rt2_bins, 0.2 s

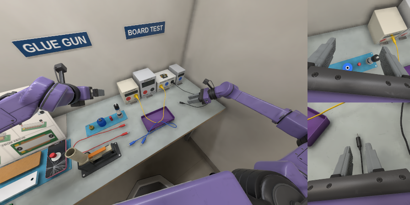R 531 -362 835, 43 63 -64, 83 -56 0, 30. L 533 188 1007, 74 -11 -67, -14 -99 0, 94. Base. Head -13 48. Camera 127 -18 1332, 65 -15 -74, -23 -97 0

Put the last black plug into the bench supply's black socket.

0 128 128 128 128 128 128 174 128 128 128 128 128 128 0 128 128 128 128 128
